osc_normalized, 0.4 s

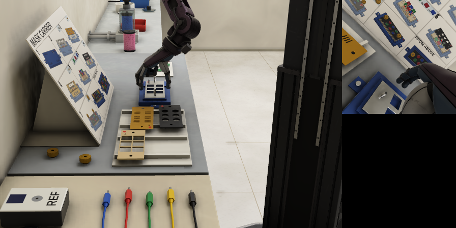R 288 -342 46, 0 1 -100, 72 -69 -1, 68, tips 13 -1 104, 20 80 106, 5 80 105, -9 34 55, -18 33 50. Base. Camera 1250 627 522, -67 -63 -38, -69 73 1

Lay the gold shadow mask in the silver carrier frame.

[0.128, 0.087, 0.093, 0.000, 0.001, 0.685, -0.65, 0.000, -0.005, 0.000, 0.000, -0.004, 0.000, 0.000, 0.000, 0.000, 0.000, 0.000, 0.000, 0.000, 0.000, 0.000, 0.000, 0.000, 0.000]
